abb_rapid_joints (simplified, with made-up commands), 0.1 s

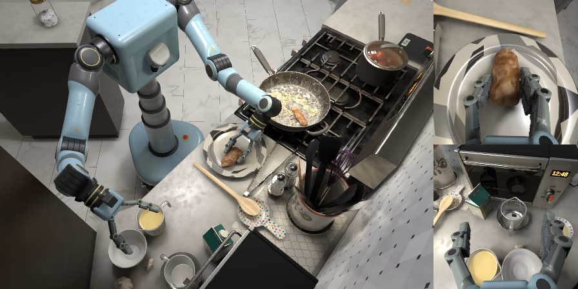R joints 56 50 80 62 -78 162, 658 -532 208, 84 17 -51, 21 -98 2, 104. L joints 70 -18 41 38 -98 116, 627 -103 23, -11 -70 -70, -99 2 13, 45. Torso joints 356. Camera 965 -594 1036, -35 41 -85, 76 65 0
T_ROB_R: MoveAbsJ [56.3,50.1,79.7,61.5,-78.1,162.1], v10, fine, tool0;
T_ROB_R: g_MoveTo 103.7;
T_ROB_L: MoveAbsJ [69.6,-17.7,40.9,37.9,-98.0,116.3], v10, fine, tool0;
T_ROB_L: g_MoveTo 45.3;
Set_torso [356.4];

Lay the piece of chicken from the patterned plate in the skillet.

T_ROB_R: MoveAbsJ [56.5,49.8,79.2,61.3,-78.2,161.8], v20, fine, tool0;
T_ROB_L: MoveAbsJ [69.3,-17.7,40.5,37.3,-96.8,115.4], v40, fine, tool0;
T_ROB_L: g_MoveTo 42.8;
